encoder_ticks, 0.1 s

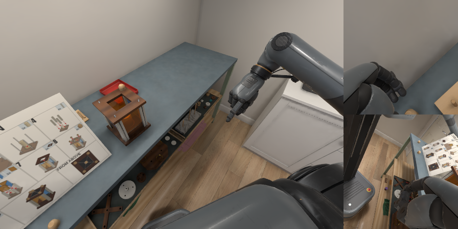R joints -15 79 26 116 122 -99 -75, 369 -393 168, -2 -3 -100, -17 98 -3, 0, tips 35 77 94, 30 110 121, 6 40 65, -13 37 60. L joints 41 89 -66 51 118 -35 -12, 499 769 54, -1 0 -100, -91 -41 1, 40, tips 17 -18 124, 26 -75 125, 6 -75 125, -13 -41 67. Torso joints 662. Base. Camera 123 -28 563, 61 -23 -76, -35 -94 0
1881,2949,2349,3362,3435,918,1200,0,35,77,94,30,110,121,6,40,65,-13,37,60,2509,3056,1293,2630,3386,1654,1917,40,17,-18,124,26,-75,125,6,-75,125,-13,-41,67,662,0,0,2048

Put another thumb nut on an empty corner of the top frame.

1882,2950,2347,3361,3435,918,1199,0,35,77,94,29,110,121,6,40,65,-13,37,60,2486,3029,1307,2600,3403,1665,1888,40,17,-18,124,26,-75,125,6,-75,124,-13,-41,67,662,0,0,2048
